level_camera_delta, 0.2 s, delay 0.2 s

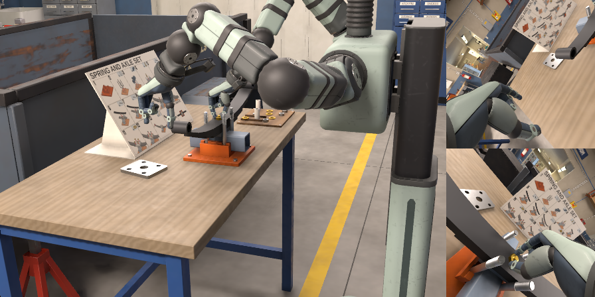R -28 460 1579, -3 100 2, -89 -4 46, 5, tips 12 27 104, 14 50 106, 6 38 53, -9 37 47. L -157 347 1159, -1 100 0, 81 1 -59, 39, tips 12 -4 104, 12 -75 106, 5 -36 62, -8 -33 55. Base. Camera 1388, -1 34 94, 100 3 0

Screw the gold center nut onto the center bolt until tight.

R502503500500505499495t513528487i504473487m500500500r500500500 L500500500500500500501t500500500m500500500r500500500 B500500500
